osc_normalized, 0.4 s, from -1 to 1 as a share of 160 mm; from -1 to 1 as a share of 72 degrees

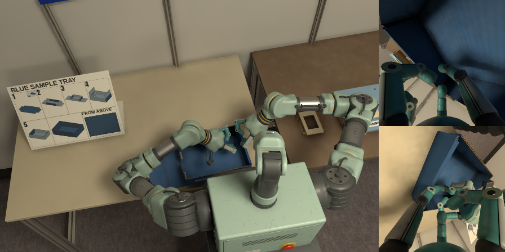R 398 -42 97, -3 53 -85, -5 85 53, 19, tips 0 -15 154, 16 9 108, -17 9 108. L 412 -7 49, 6 -68 -73, -7 73 -68, 9, tips 0 0 147, 16 -9 108, -17 -9 108. Base. Camera -305 171 1335, 55 -1 -84, -15 -99 -8

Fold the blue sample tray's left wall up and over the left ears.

[-0.017, 0.447, -0.147, 0.000, 0.000, 0.000, 0.81, 0.000, 0.123, -0.045, 0.000, 0.000, 0.000, 0.000, 0.000, 0.000, -0.076, 0.503, 0.215, 0.061, 0.022, 0.103, 0.86, 0.000, 0.000, 0.000, 0.000, 0.000, 0.000, 0.000, 0.000, 0.000, 0.000, 0.000, 0.000]
